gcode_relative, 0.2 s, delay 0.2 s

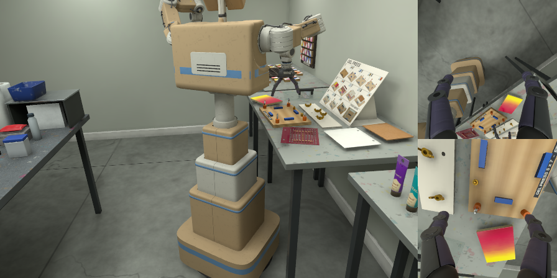R 412 -162 927, 0 0 -100, -71 70 0, 126, tips 0 -80 143, 0 79 143. L 392 429 1130, 0 0 -100, 99 -12 0, 126, tips 0 75 146, 0 -74 147. Base. Camera -1248 -781 1412, 75 53 -40, 56 -83 -6

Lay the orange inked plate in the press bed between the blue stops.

T1 G91 G1 X27.4 Y-17.1 Z0.6 A0.0 B-0.1 C4.9 S126.1
